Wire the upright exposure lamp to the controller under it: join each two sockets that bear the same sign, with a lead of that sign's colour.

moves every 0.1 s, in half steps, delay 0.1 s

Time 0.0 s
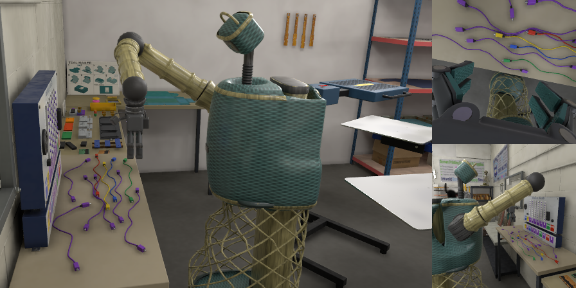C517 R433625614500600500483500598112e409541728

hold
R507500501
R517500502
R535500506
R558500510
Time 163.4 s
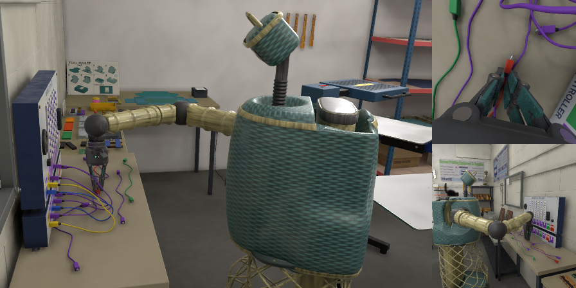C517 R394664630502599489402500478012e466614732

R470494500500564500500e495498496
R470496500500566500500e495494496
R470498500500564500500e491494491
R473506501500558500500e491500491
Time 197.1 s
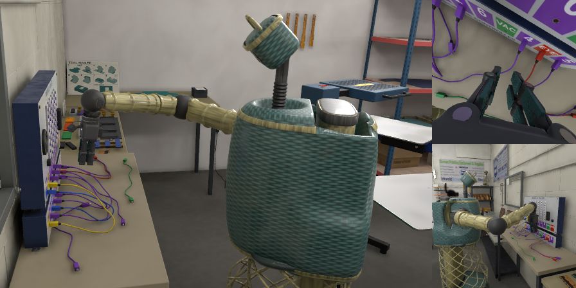C517 R385639640488599494449499586024e468605734

R573438475501434497500e513482511
R572442478501434497500e513484511
R570464474501434497500e508492507
R571492471501432497500e508504507
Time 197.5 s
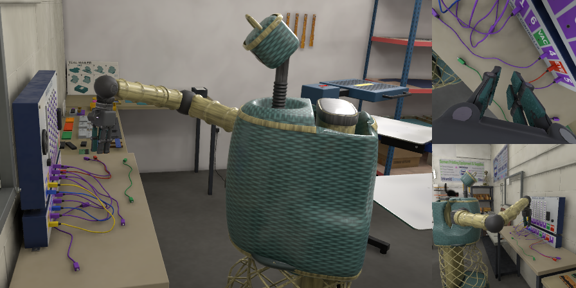C517 R399628636491599490418499558024e471602736

R566522467501432497500e506516506
R566550467501434497500e501532502
R565570465501434497500
R565584465499436498500
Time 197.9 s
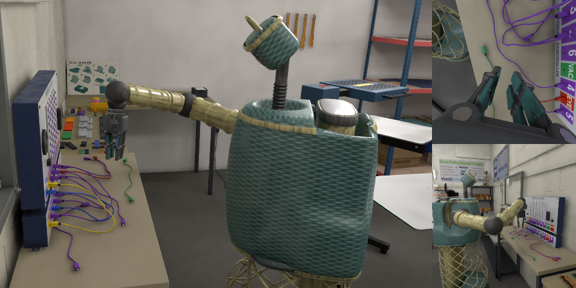C517 R413635629498599489401499512024e472606737

R562588467499440498500e500552500
R553584472502448499500e497554495
R538574478502462499500e498546496
R526556484500476500500e502528499
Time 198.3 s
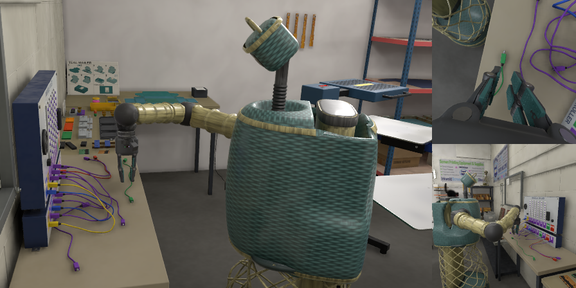C517 R426654623503599490405500469024e472617737

R516544492499488498500e502522499
R504526498e504516503
R499512498500500500500
R501506497
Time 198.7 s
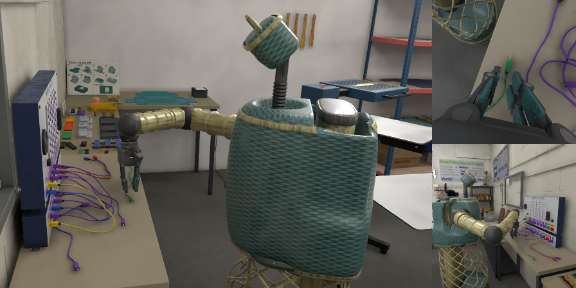C517 R428661622504599490407500463024e472621737

hold
R498500501
hold
hold
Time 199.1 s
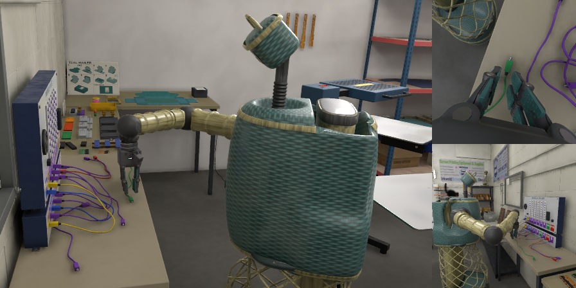C517 R428662622504599490407500463024e472621737

R497506499500498500500
R496516500500496500500
R496524500
R497526499500498500500
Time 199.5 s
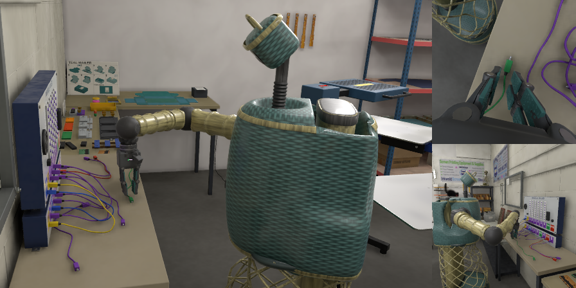C517 R427664622504599490408500462024e472621737

R500522500
R500514500e503514501
R500506500
hold
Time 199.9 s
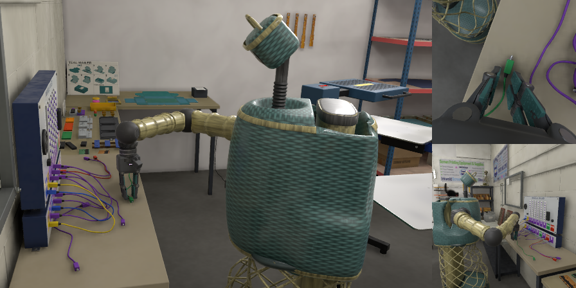C517 R427668622504599490408500461024e473624737

R499502498
hold
R499502498500500500490
R499500498500500500490
R500500500500500500478
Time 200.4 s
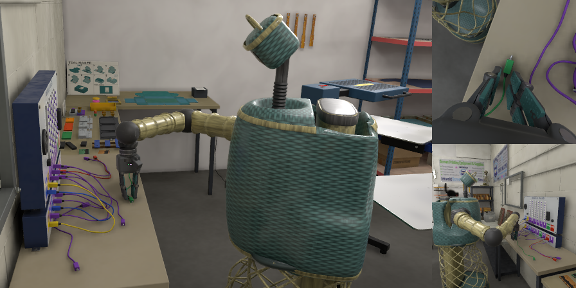C517 R426668622504599490408500461014e473624737

hold
hold
hold
hold
hold
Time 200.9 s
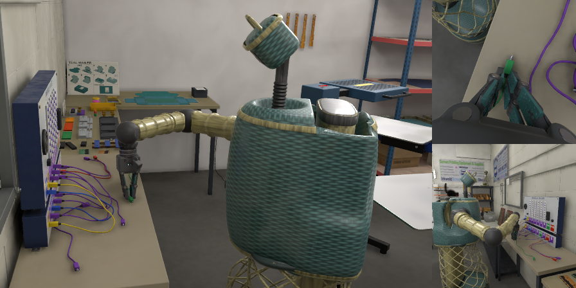C517 R426668622504599490408500461011e473624737

R501486497
R499470498
R496444500500504500500e496476502
R490422503499512498500e496468502
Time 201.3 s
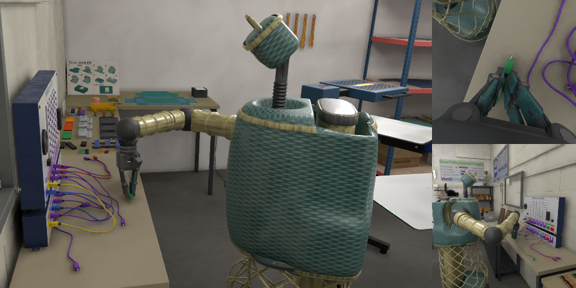C517 R426661622504599490407500463011e472621737

R476406510499532498500e496456502
R460404514497550499500e496450502
R450410517497562499500e499452503
R447414519497566499500
